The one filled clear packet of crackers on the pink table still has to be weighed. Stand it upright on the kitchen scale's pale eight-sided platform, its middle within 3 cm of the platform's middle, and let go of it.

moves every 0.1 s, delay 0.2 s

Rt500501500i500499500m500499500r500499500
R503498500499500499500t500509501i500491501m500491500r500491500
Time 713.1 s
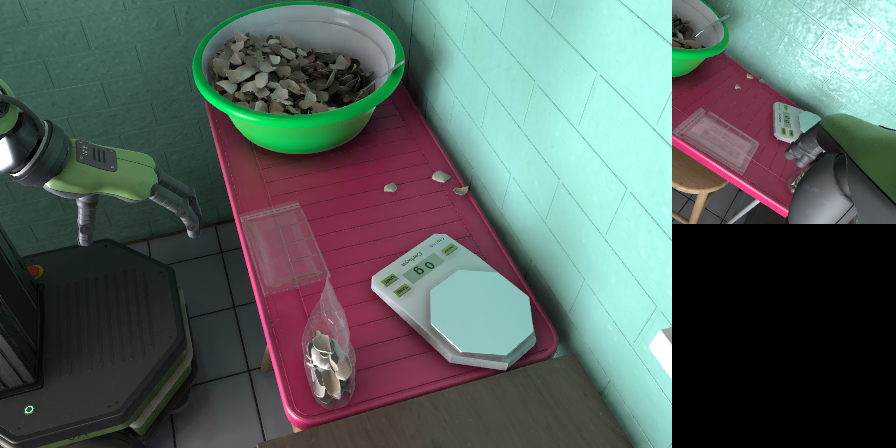C548 R441633376500600500596500528096t515488623i521606624m504606625r487607622e378535333

R508496499497500498500t500511501i500487501m500488500r500488500
R516492498494501496500t500515501i500486501m500488500r500488500
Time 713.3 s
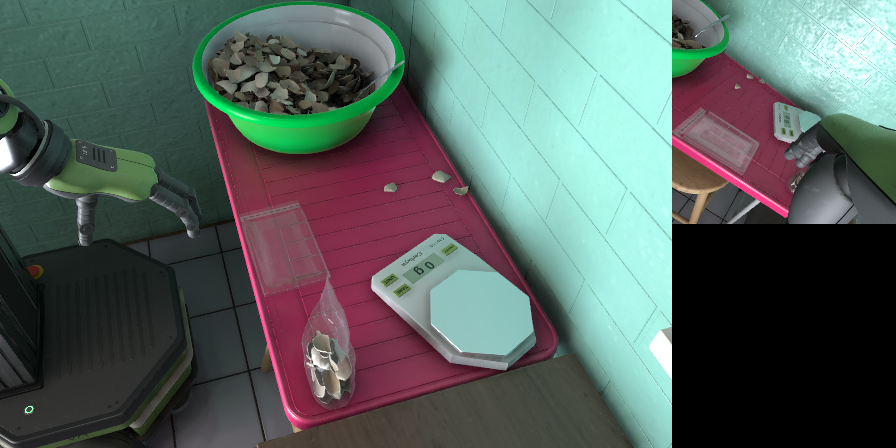C548 R442633376500600500596500528096t515490624i521603625m504604625r487604622e378535333

R523490496491502494500t500513500i500488500m500488500r500488500
R530487493488502492500t500503500i500499500m500499500r500494500
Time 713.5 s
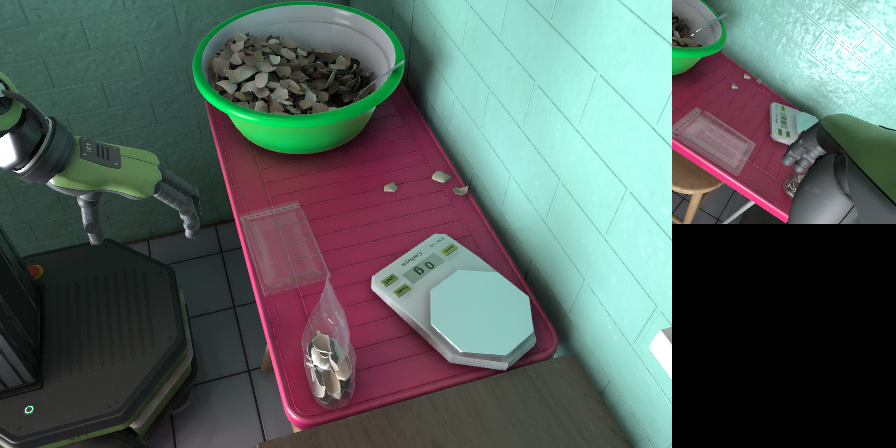C548 R445632375503600496596499528079t515499624i521593626m504595625r488595622e379535333

R537486489486502490500t500507500i500496500m500497500r500494500
R542485487485502490500t500501500i500501500
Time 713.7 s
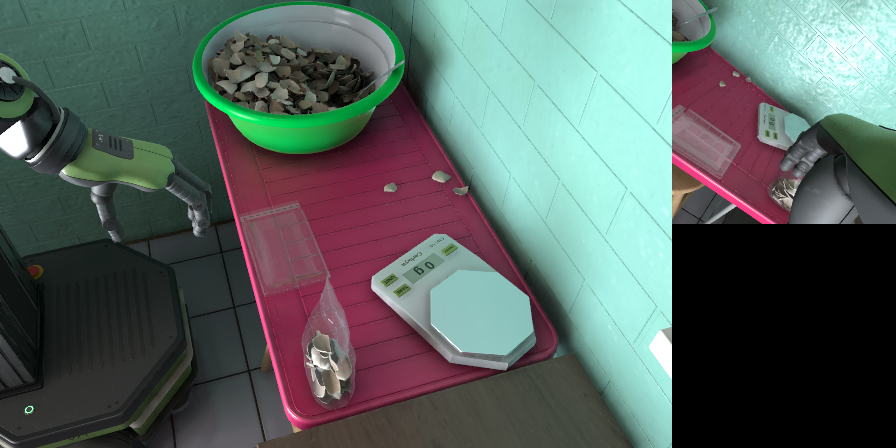C548 R451629373508599488596496527068t515506624i521587626m504590625r488589622e379538334

R545484486484503490500t500507500i500496500m500497500
R547483486484504491500t500501500m500496500
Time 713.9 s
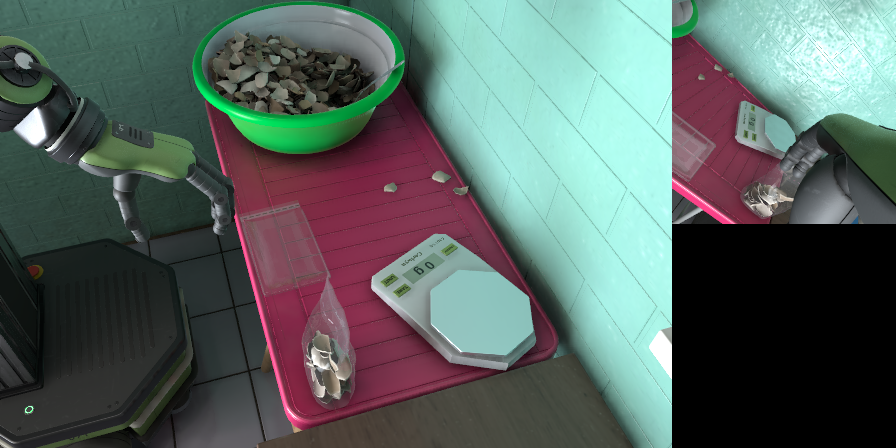C548 R457627371513597480596493526068t515507624i521588626m504591625r488588622e379540335

R548482486485504492500t500503500i500499500m500499500
R548480487486503494500t500506500i500497500m500497500
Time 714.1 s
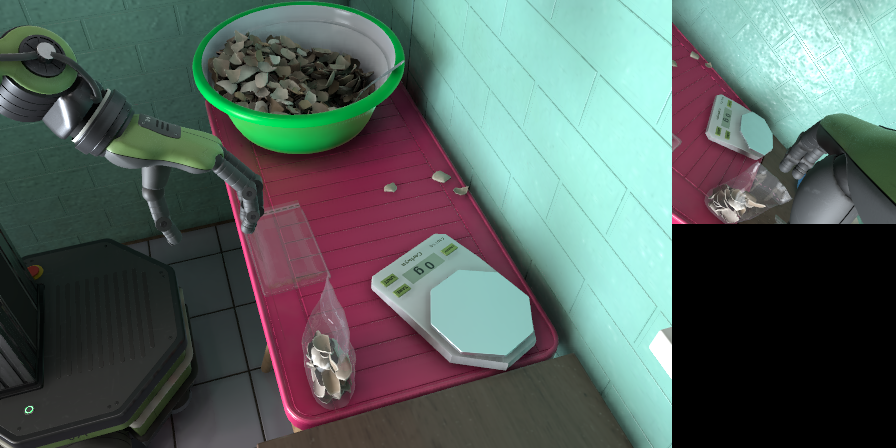C548 R469622366520592465596488524062t515510624i521586626m504588625r488586622e379550339

R548479487486503496500t500499500i500500499
R544480488488503497500t500497500i500500499
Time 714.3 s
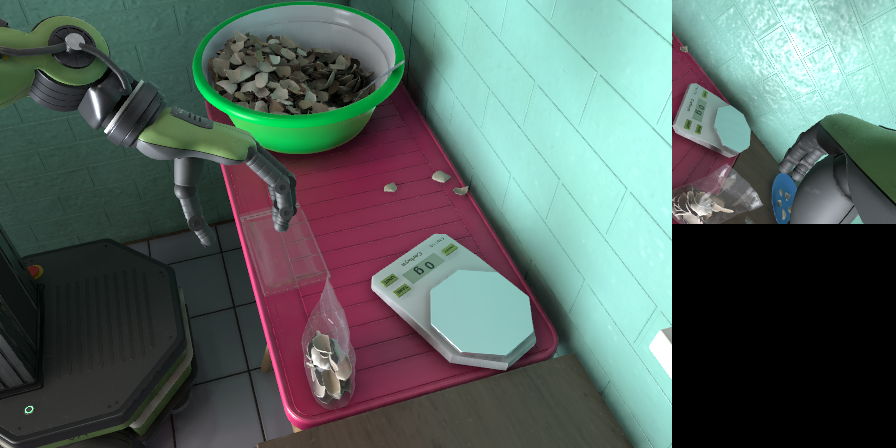C548 R476619363522588458596487524061t515510624i521586626m504587625r488586622e380554342

R538482489491502498500i500501500
R528485491493501499500
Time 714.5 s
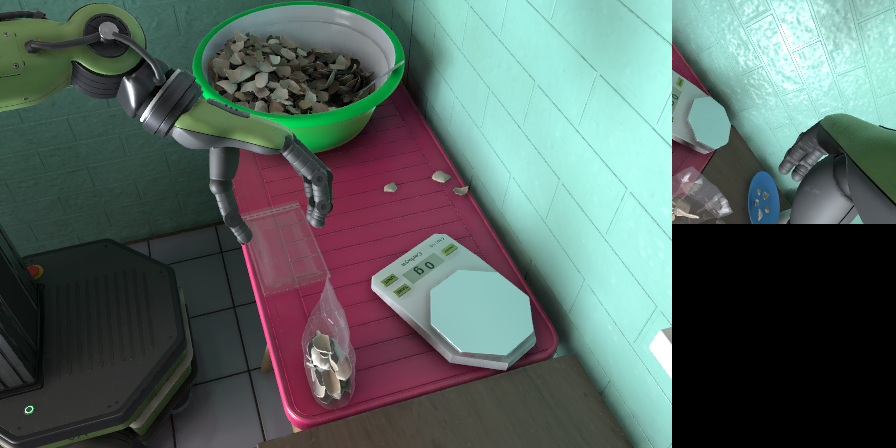C548 R488614360523582448597487522059t515511624i521585625m504586625r488586622e387563349

R518489494495501500500
R510492496
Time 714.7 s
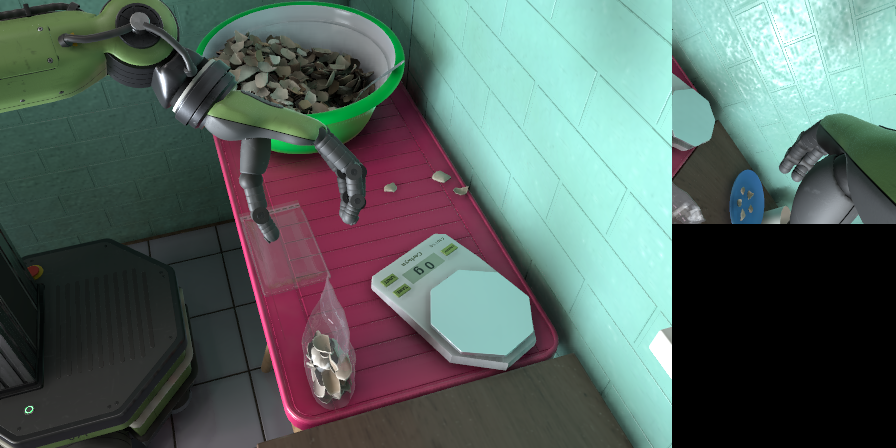C548 R494611358523579443597488522062t515509624i521585625m504586625r488586622e391566352

R504496498
hold
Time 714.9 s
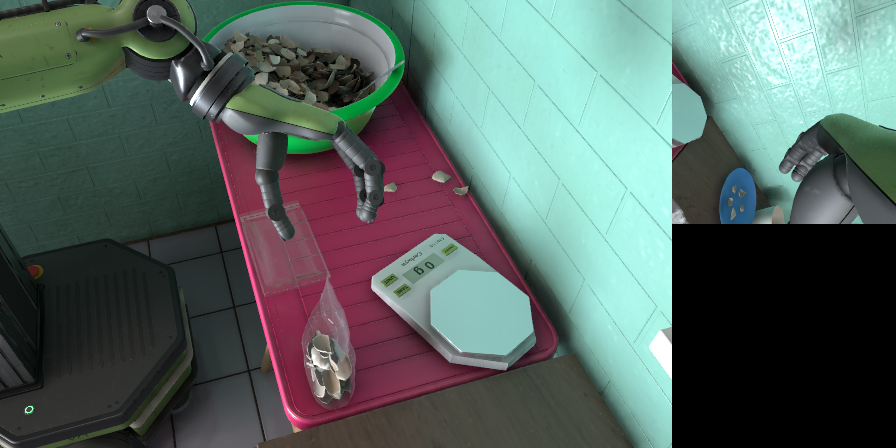C548 R496610357522578442597488522062t515508624i521585625m504586625r488586622e393567353

hold
R500500500
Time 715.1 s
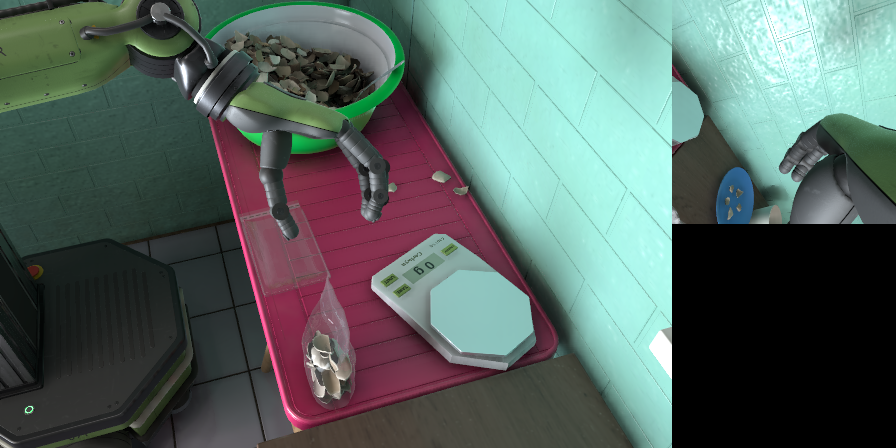C548 R497610357522578442597488522062t515508624i521585625m504586625r488586622e394567354

R500504500e500504499
R500511500e500511499
R500518500e500518500
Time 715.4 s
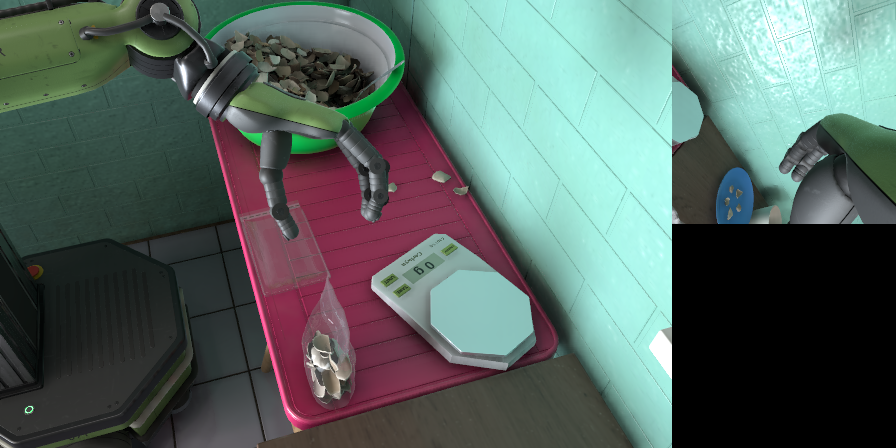C548 R497610357523578442597488522062t515508624i521585625m504586625r488586622e394567354

R500524501e499522501
R500526501e499524501
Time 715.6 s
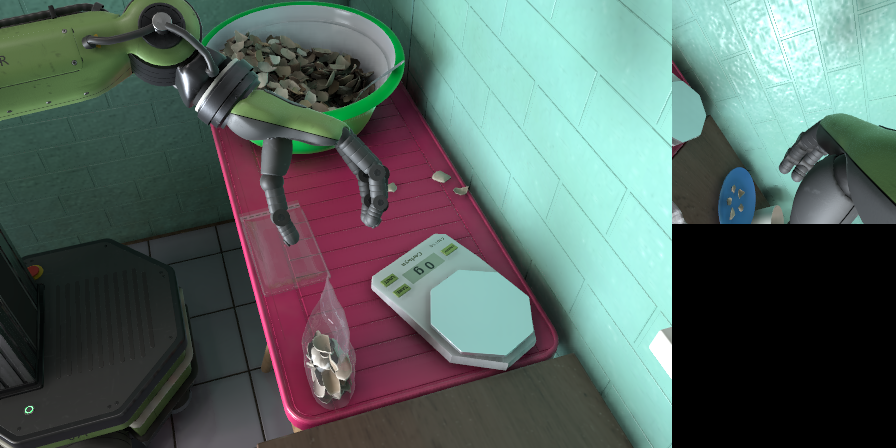C548 R497614357522578442597488522062t515508624i521585625m504586625r488586622e394571354

R500526501e499524501
R500524500e500523500
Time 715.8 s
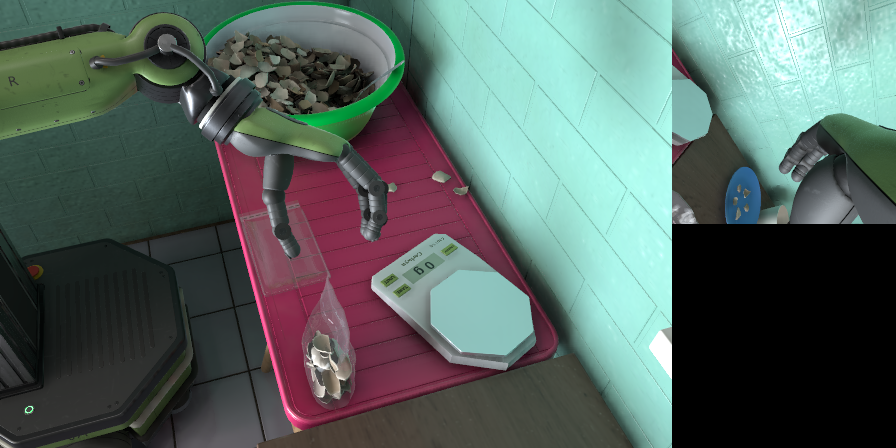C548 R497619357522578442597488522062t515508624i521585625m504586625r488586622e393576354

R500524500e500523500
R500523500e500523500
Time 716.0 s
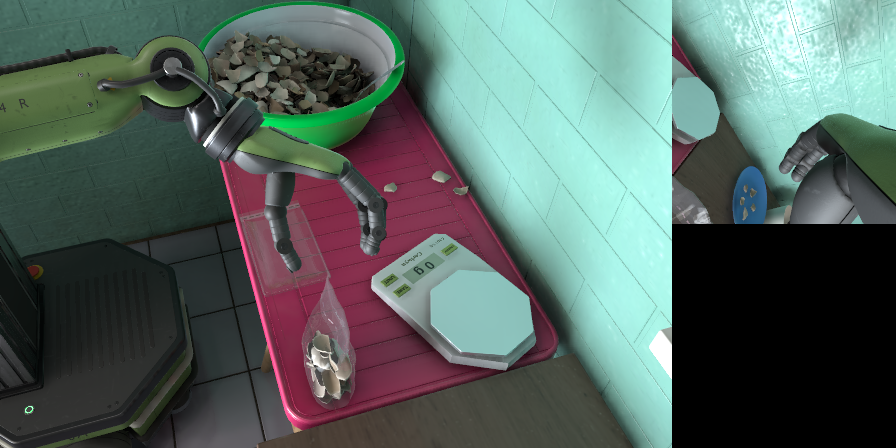C548 R497623357522578442597488522062t515508624i521585625m504586625r488586622e393578354

R500523501e500523500
R500523501e500523500
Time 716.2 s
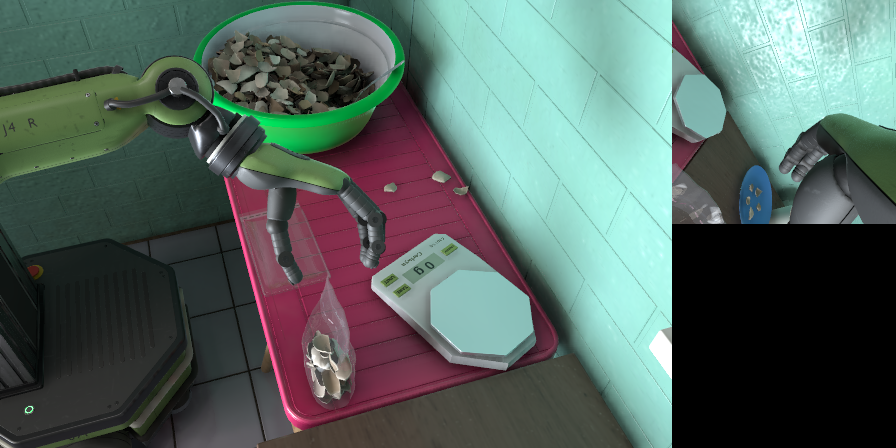C548 R497628357522578442597488522062t515508624i521585625m504586625r488586622e394583354

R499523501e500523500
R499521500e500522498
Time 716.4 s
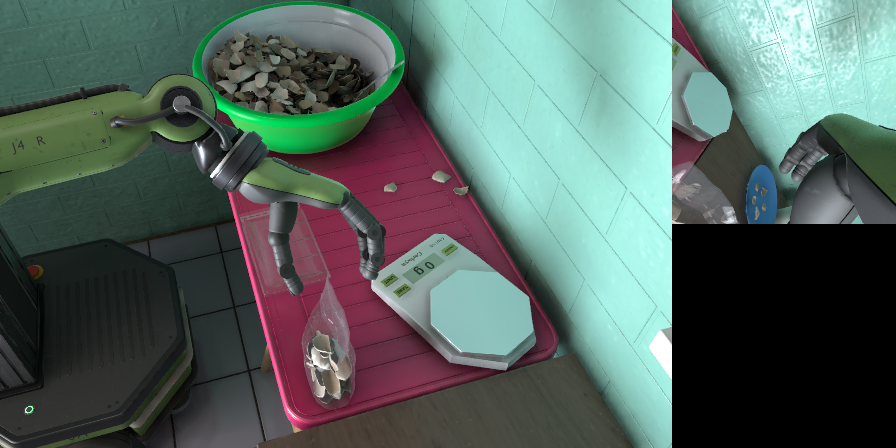C548 R497634357522578442597488522062t515508624i521585625m504586625r488586622e394591354

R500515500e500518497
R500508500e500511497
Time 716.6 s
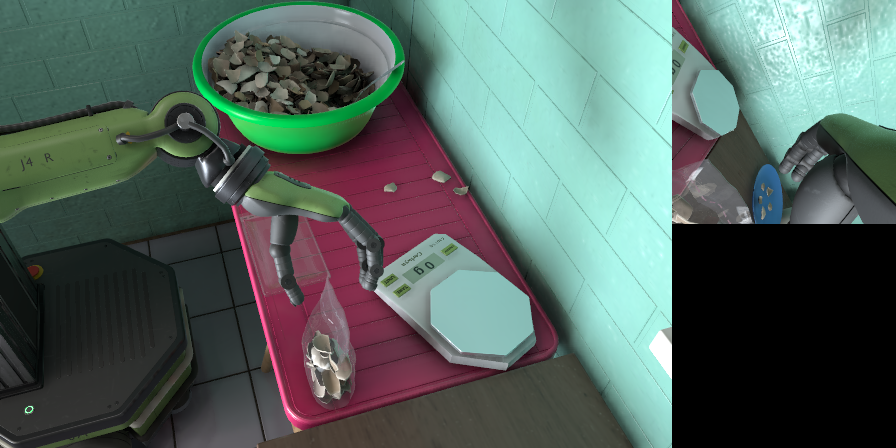C548 R497639357522578442597488522062t515508624i521585625m504586625r488586622e393595354

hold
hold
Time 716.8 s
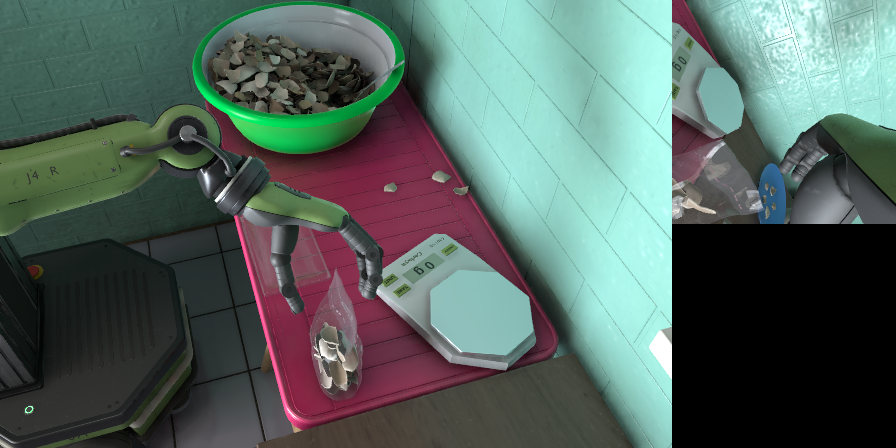C548 R497641357523578442597488522062t515508624i521585625m504586625r488586622e394598353

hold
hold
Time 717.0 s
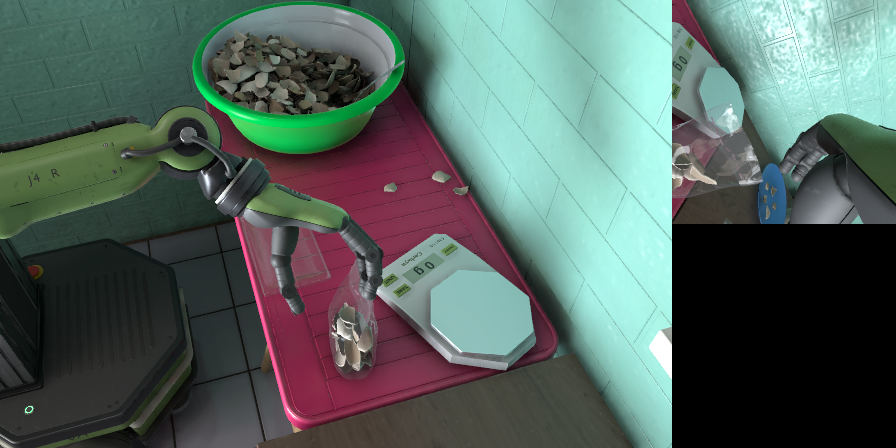C548 R497641357523578442597488522062t515508624i521585625m504586625r488586622e394598353

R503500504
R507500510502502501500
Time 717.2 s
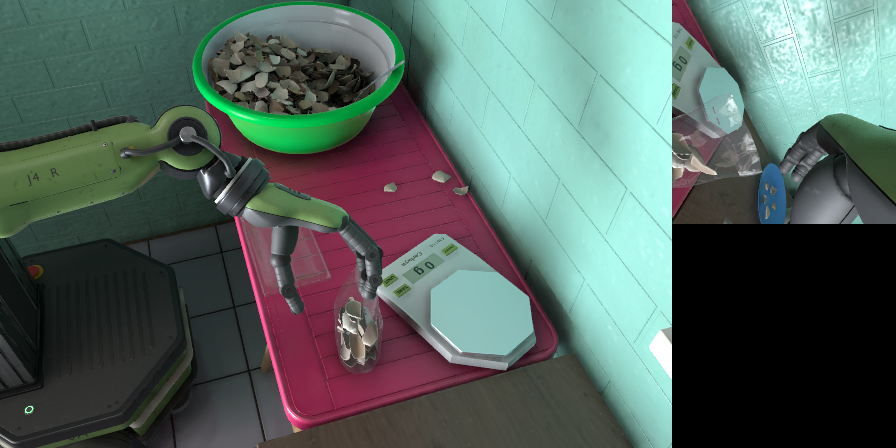C548 R497641357523578442597488522062t515508624i521585625m504586625r488586622e394598353

R512500517503503501500
R516500522504504502500
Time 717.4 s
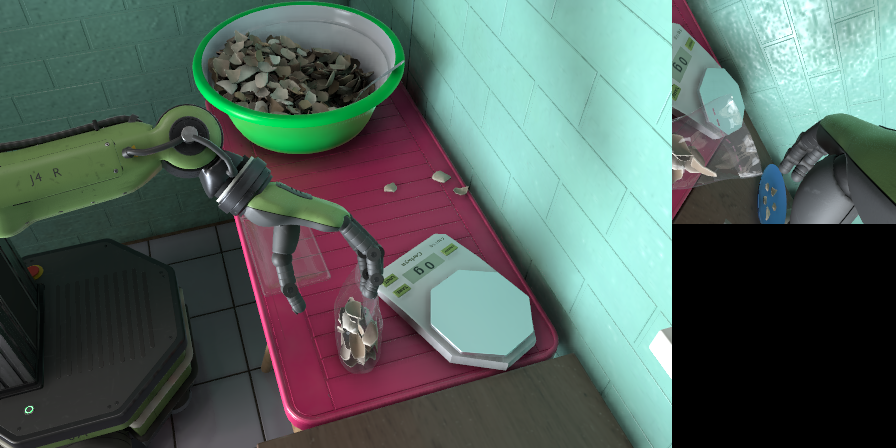C548 R498641358522579442597488520062t515508624i521585625m504586625r488586622e395600356

R518507524507504503500
R518515524509505503500
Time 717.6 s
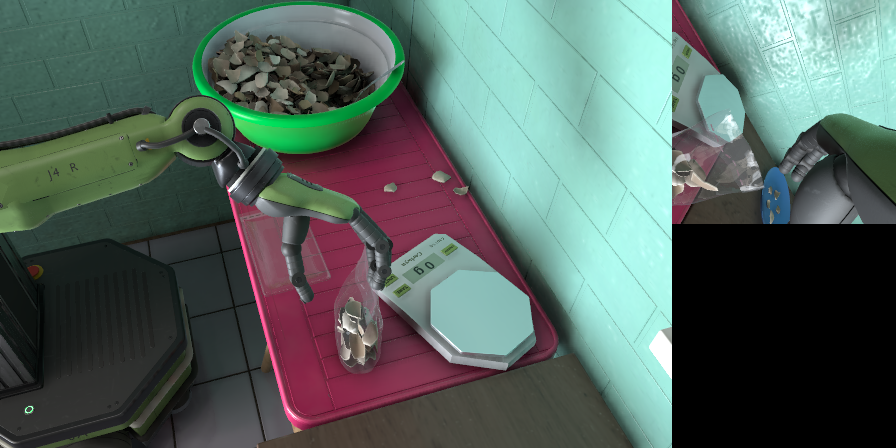C548 R501641363519581444598489518062t515508624i521585625m504586625r488586622e398604361

R512526516508503503500
R505532506506501502500
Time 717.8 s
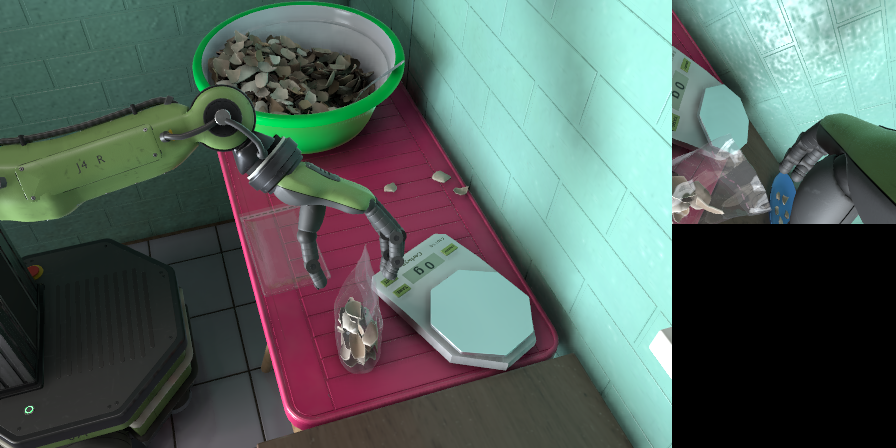C548 R505644368515584448599490513062t515508624i521585625m504586625r488586622e403608368

R500534500504500501500
R499530499504500501500t500503500i500497500m500497500r500497500
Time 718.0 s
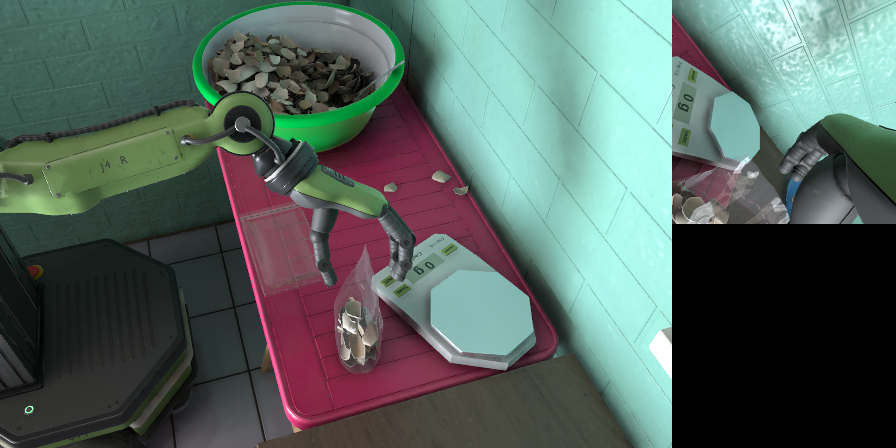C548 R506651370513587452599491512062t515508624i521585625m504586625r488586622e404610372

R499524500t500505500m500499500
R500519500502500500500t500503500i500497500m500497500r500497500
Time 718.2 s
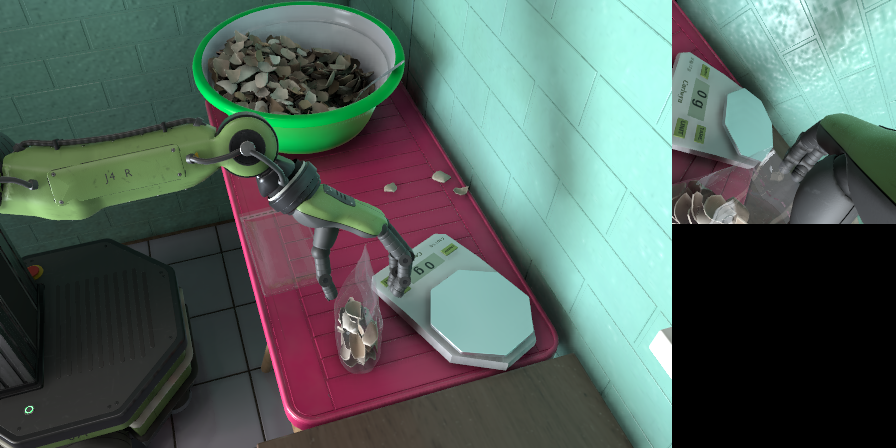C548 R506657370513588454599492512061t515509624i521585625m504585625r488586622e404611374

R500514500t500502500m500499500r500496500
R500509500501500500500t500506500i500496500m500497500
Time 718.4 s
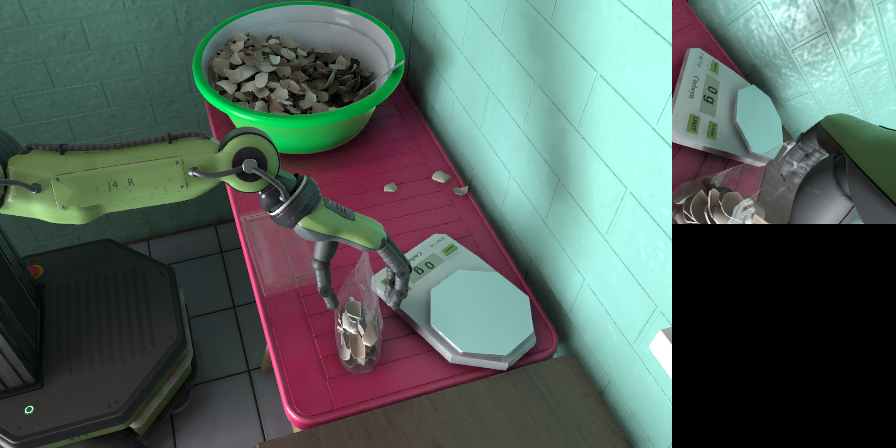C548 R506662370512589456599492512056t515512624i521582625m504584625r488583622e404611375

R500504500t500501500i500499500m500499500
Rt500505500i500497500m500498500r500495500
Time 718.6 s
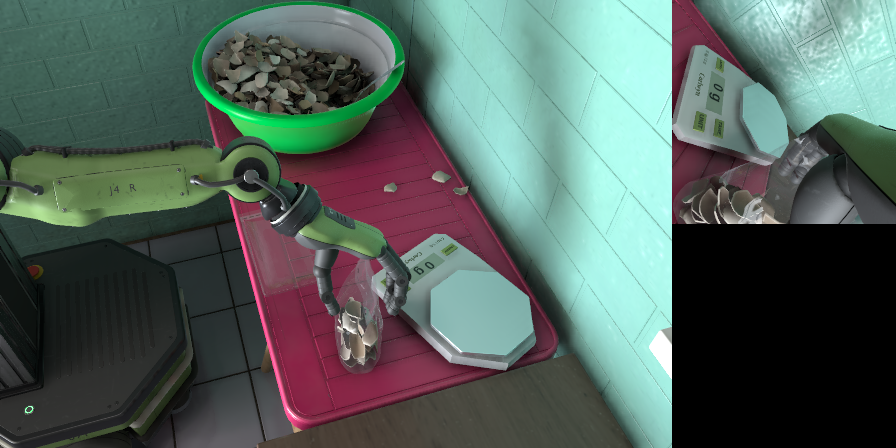C548 R506664370512589456599492511054t515513624i521581625m504583625r488581622e404612376

R500500501t500506499i500496499m500497499r500494500
hold
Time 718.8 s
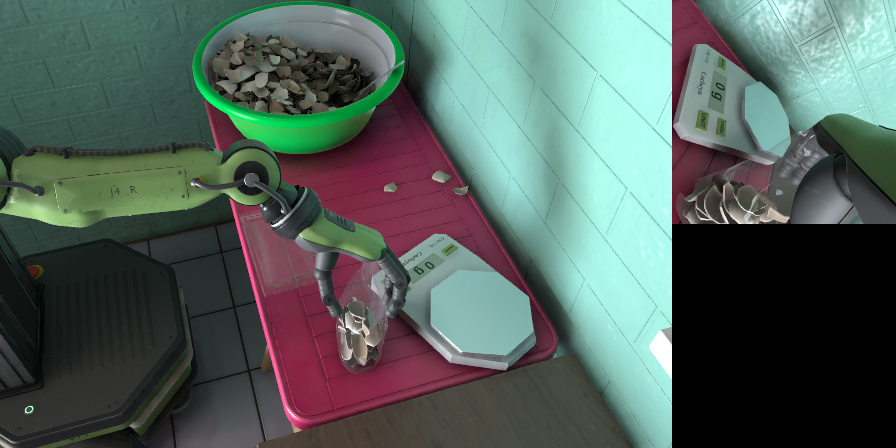C548 R506664369512589456599492511051t515514625i521580625m504582625r488580622e404612376

Rt500506500i500496500m500496500r500496500
Rt500505499i500496500m500497500
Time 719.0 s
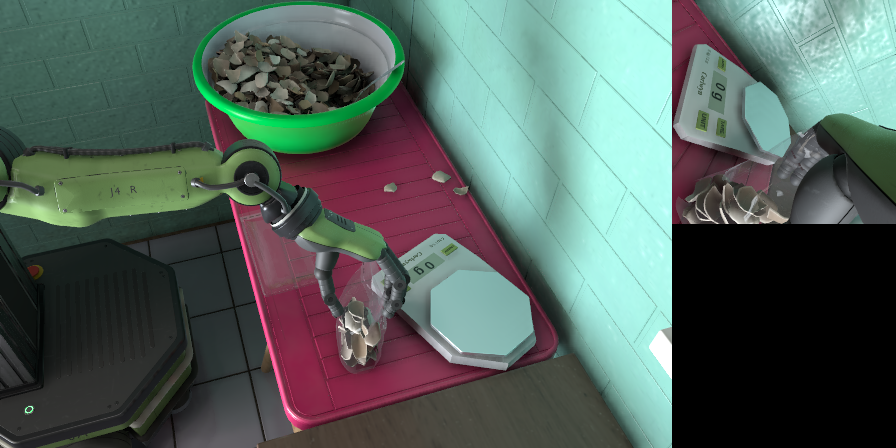C548 R506664370512589456599492512045t515518624i521577625m504579625r488576622e404612376

Rm500497500r500497500
Rt500505499i500496500m500497500r500497500
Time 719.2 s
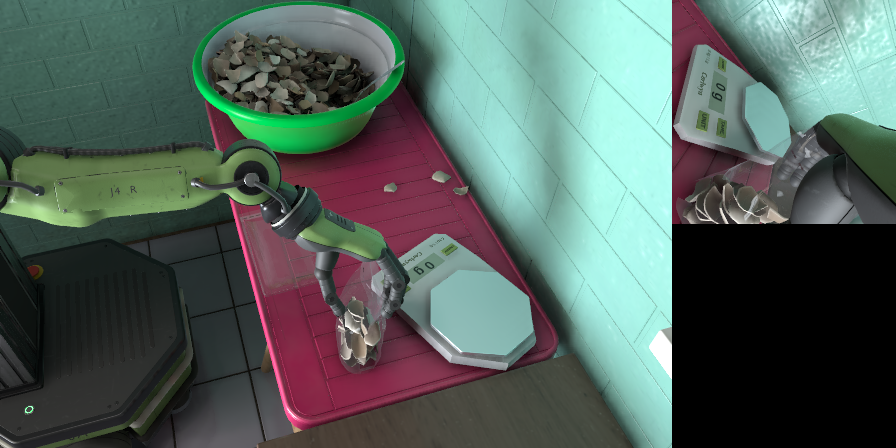C548 R506664370512589457599492512042t515520624i521576625m504577625r488574622e404612376

Rt500505500r500497500
Ri500497500m500498500r500497500
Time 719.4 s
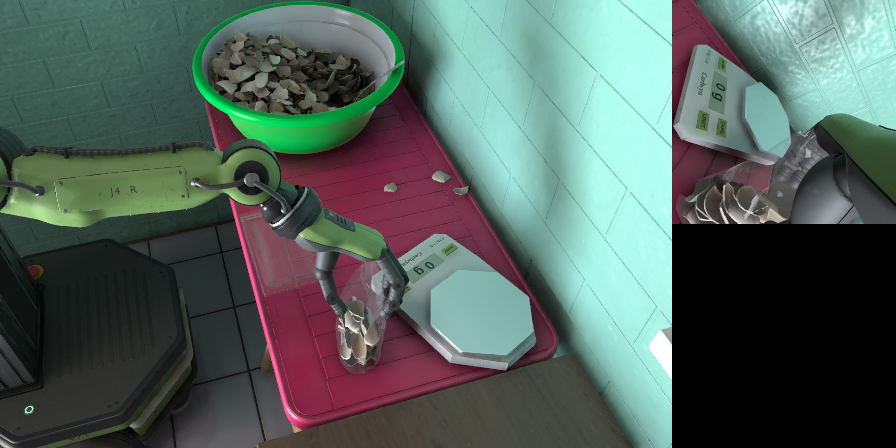C548 R506664370512589457599492512040t515521624i521575625m504577625r488573622e404612376

Rt500505500i500496500m500498500r500497500
Rm500497500r500497500
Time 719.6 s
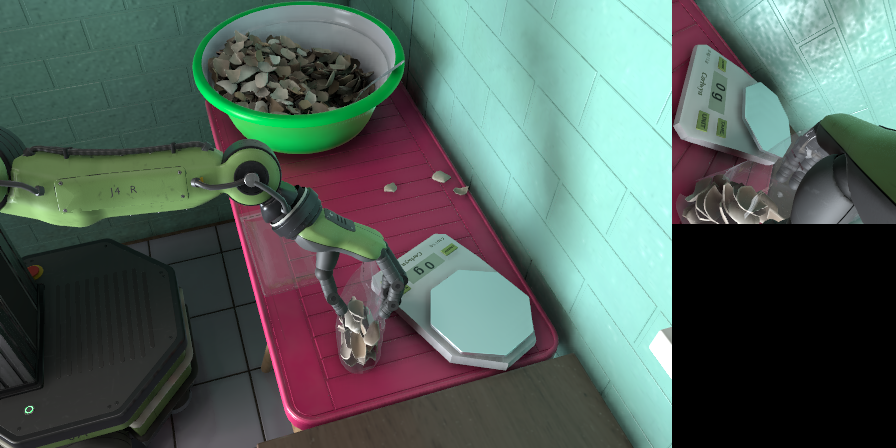C548 R506664370512589457599492512036t516523624i521573625m504575625r488571622e404612376

R500497500t500505499i500496500r500497500
R500493500500501500500t500506499i500496499m500497500r500497500
R500486500500502500500i500496499
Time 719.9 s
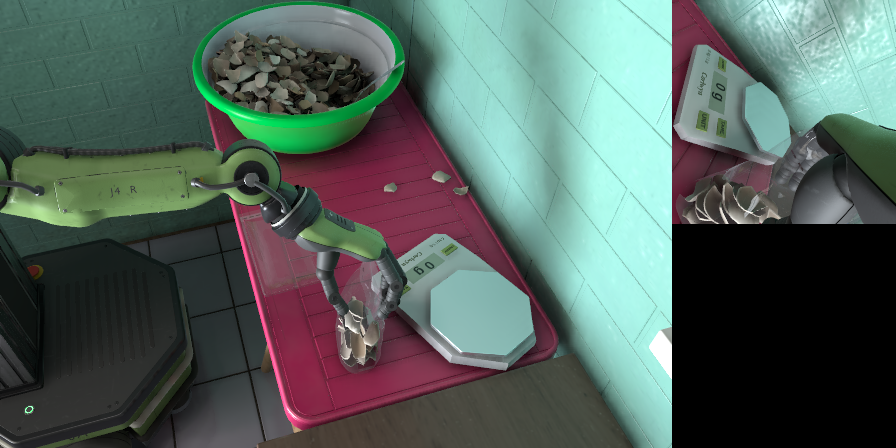C548 R506664370512589456599492511034t516523624i521572625m504573625r487570622e404612376

R500479500499502500500i500496499m500498499r500497499
R501474501499502499500t500505499
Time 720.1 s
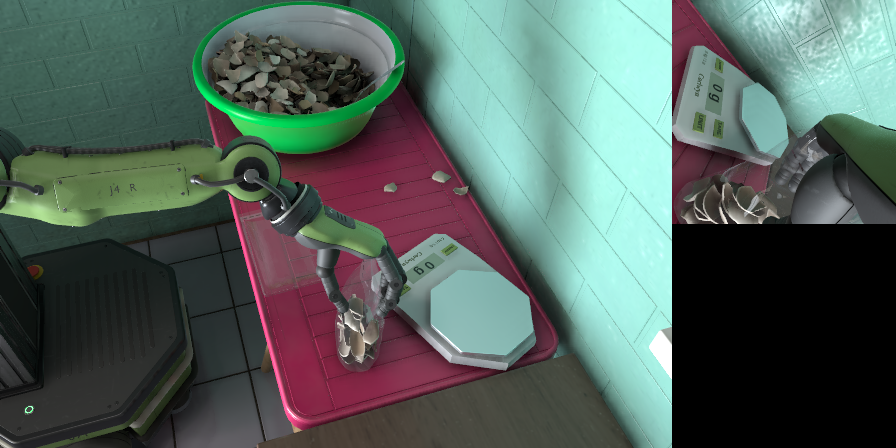C548 R506661370512589456599492510031t516525624i521570625m504572625r487568622e404611375

R503471501499503499500m500498500
R505475502499503500500
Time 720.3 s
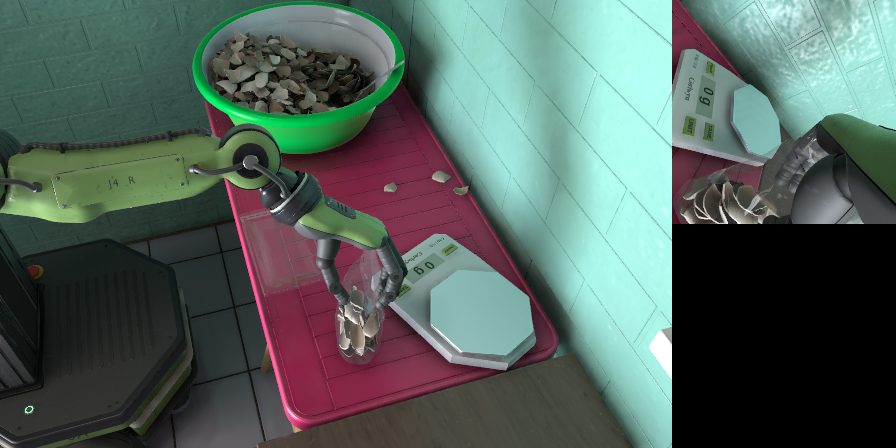C548 R506656370512589455599491509030t516525624i521569625m504571624r487567622e404611374

R508484502499501500500i500497500
R507493502t499505500r500498500
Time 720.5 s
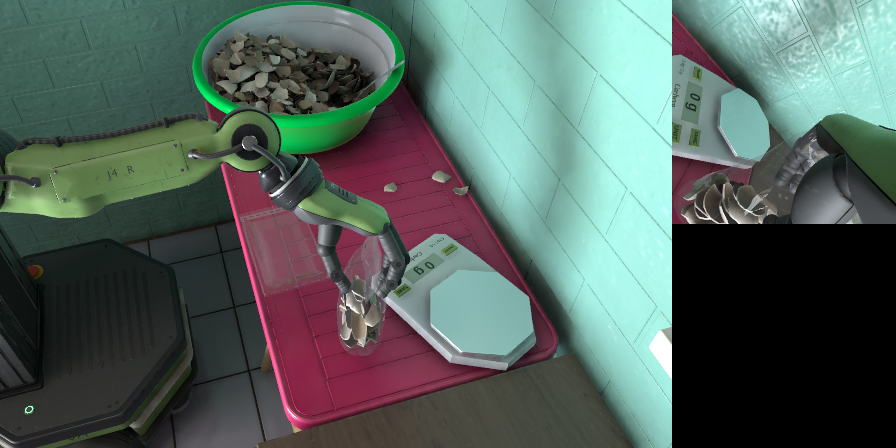C548 R507651370511588454599491506029t516526624i521569625m504570625r487567621e406610373

Rm500499500
Rt500505499i500496499m500498499r500498500
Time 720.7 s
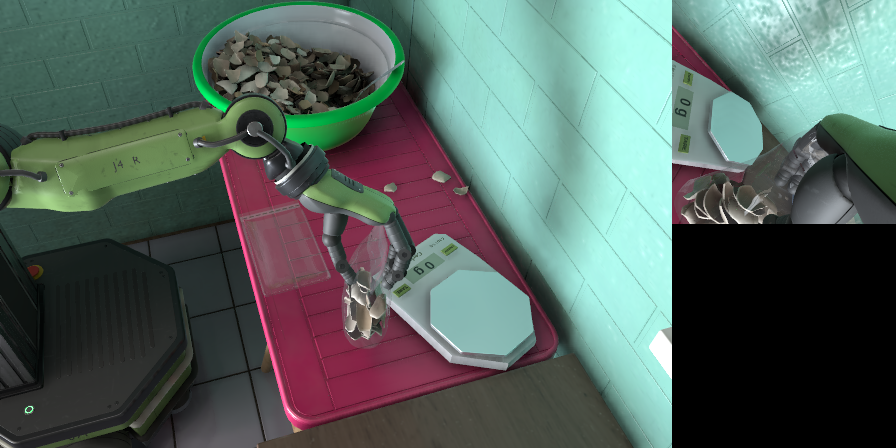C548 R509649370511588454599491507028t516526624i521569625m504570625r487567621e407609374

Rt500506498m500497499r500497500
Ri500496500m500497500
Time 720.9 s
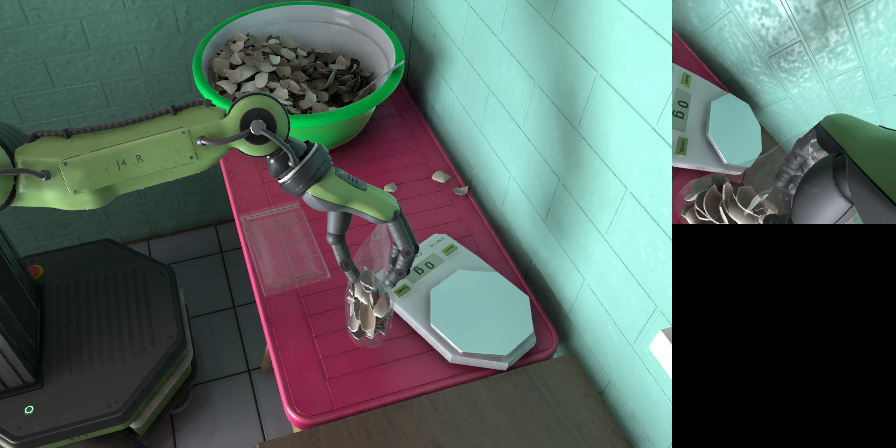C548 R509649370511588454599491507027t516526624i521568625m504570625r487566622e408609374

Rt500506499i500496500
hold
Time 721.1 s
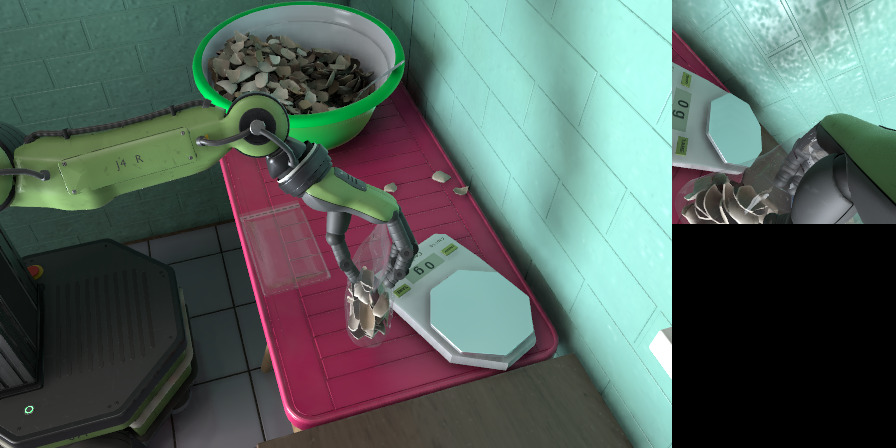C548 R509649370511588454599491507026t516527624i521568625m504568624r487565622e407609374

hold
Rt500506499i500496499m500498499r500498500
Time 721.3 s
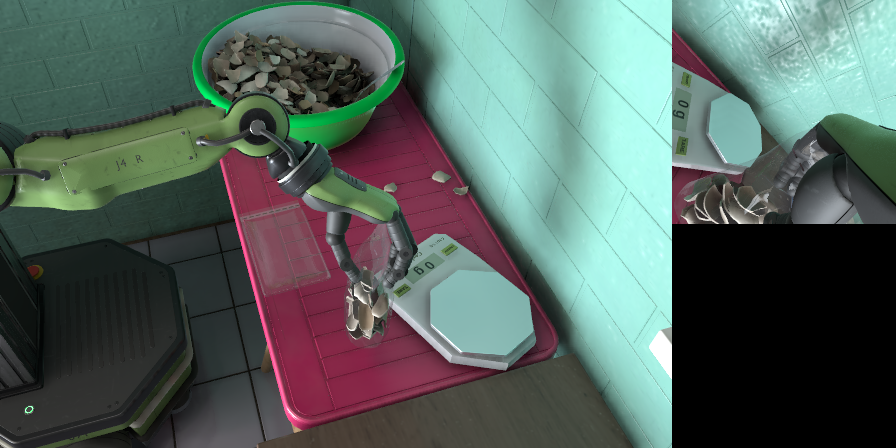C548 R509649370511588454599491507024t516528624i521567625m504567625r487564622e407609374

hold
Rr500498500
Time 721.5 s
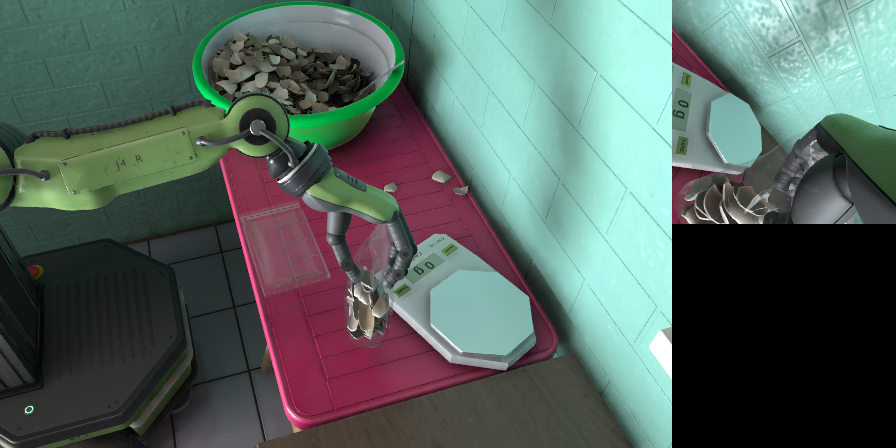C548 R509649370511588454599491507023t516528624i521567625m504567625r487564622e407609374

hold
hold
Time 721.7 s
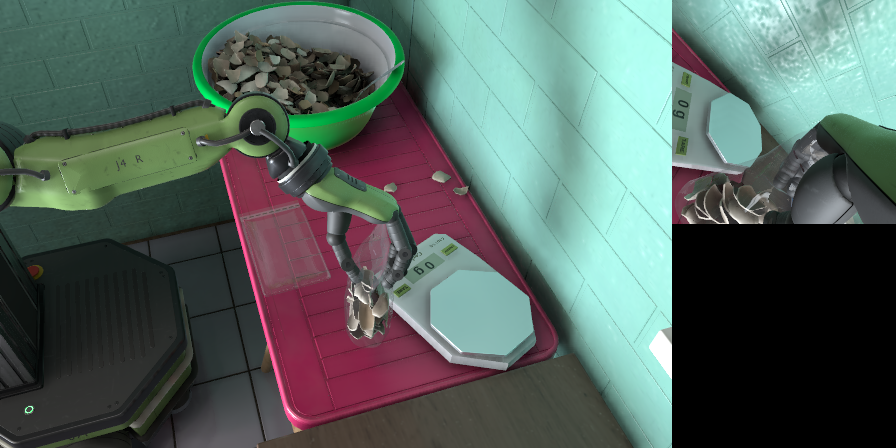C548 R509649370511588454599491507022t516529624i521566625m504567625r487563622e407609374

hold
Ri500496499
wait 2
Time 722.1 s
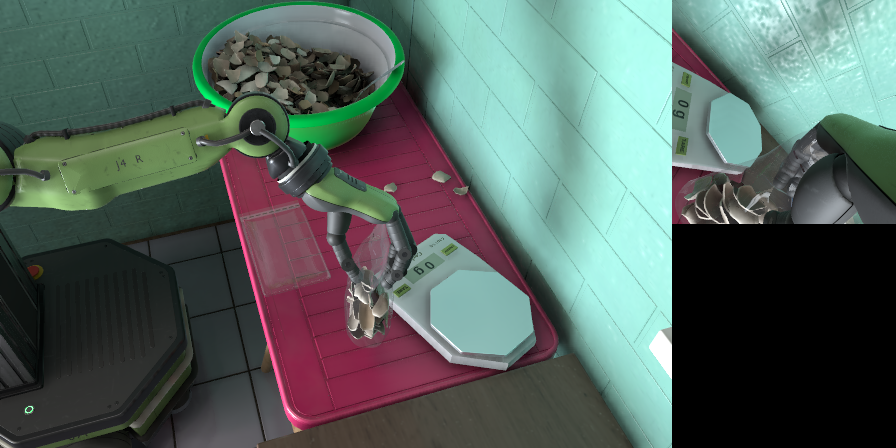C548 R509649370511588454599491507022t516529624i521566625m504567624r487563622e407609374

hold
hold
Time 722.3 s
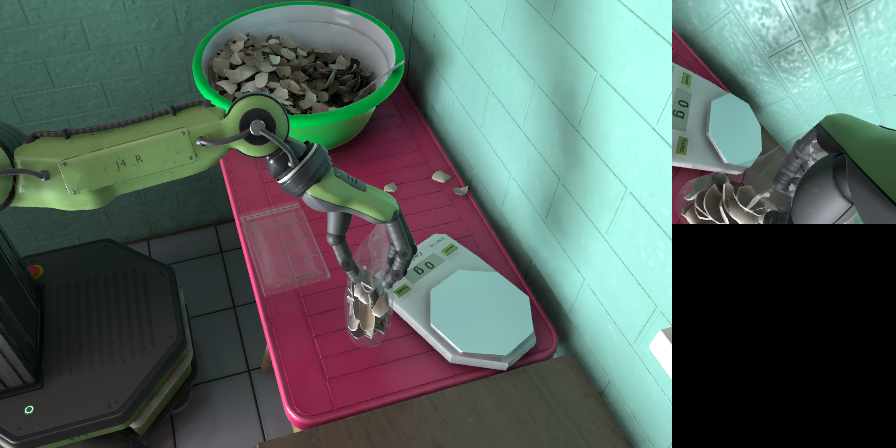C548 R509649370511588454599491507022t516529624i521565625m504566624r487563622e407609374

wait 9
R506499502500499500500
R514499504
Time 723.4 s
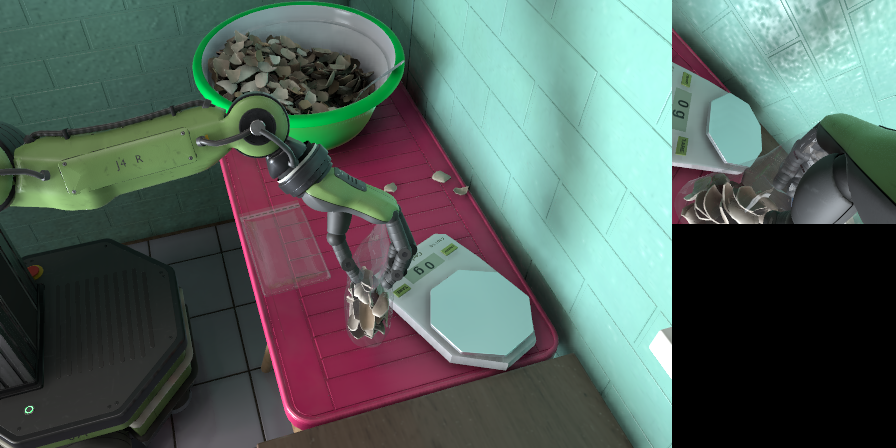C548 R509649370511588454599491507022t516529624i521565625m504566624r487563622e407609374

R524498506500497500500r500499500
R532498508499496500500
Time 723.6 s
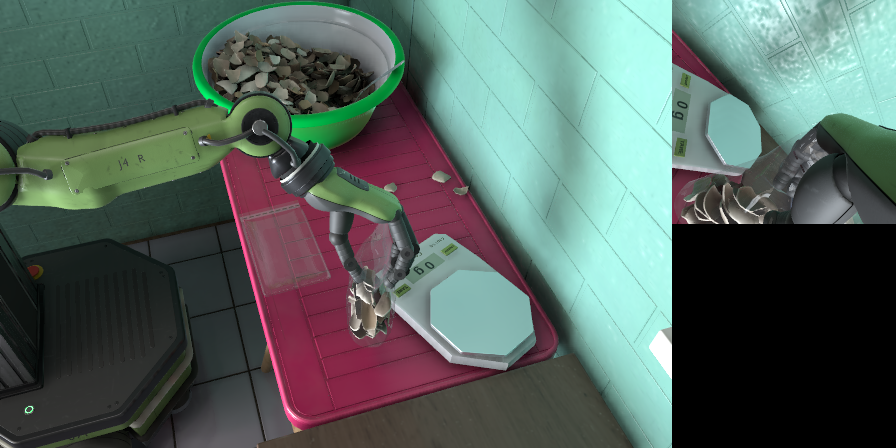C548 R511649371511588454599491508022t516529624i521565625m504566624r487563622e410609376

R541498510499494499500
R546498511499494499500
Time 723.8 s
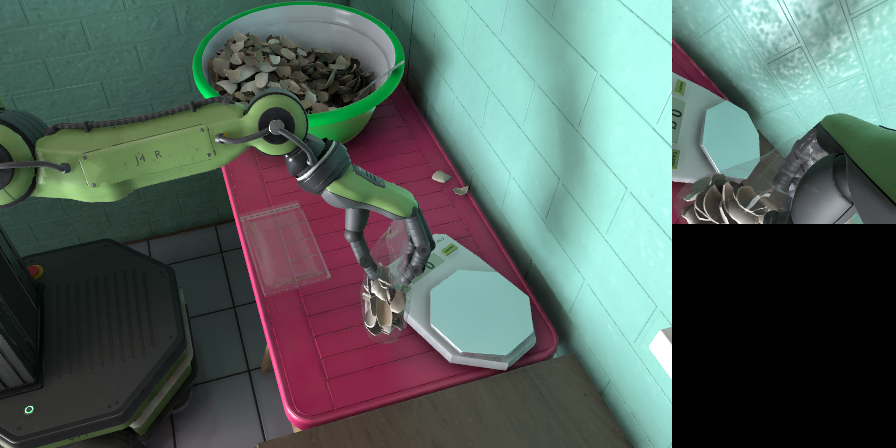C548 R518648372513588454599491510022t516529624i521565625m504566624r487563622e415608380

R545499510499494499500
R539501509499494500500
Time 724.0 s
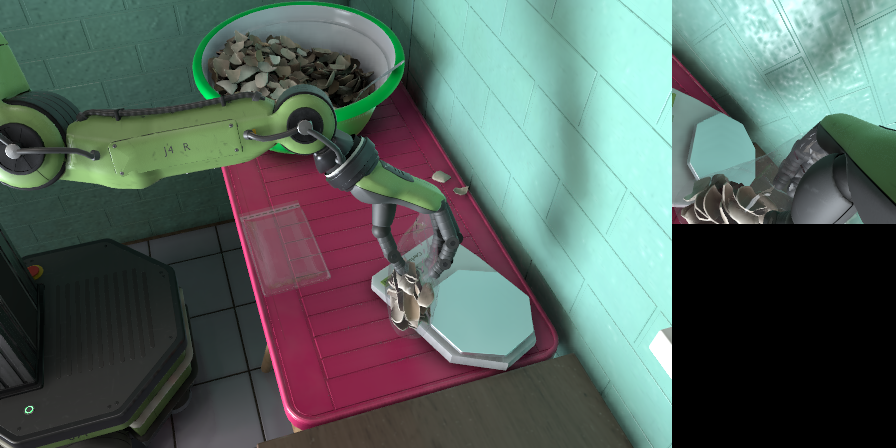C548 R527648374515588454598491515022t516529624i521565625m504566624r487562622e423606386

R530504507499495500500
R522506506500496499500
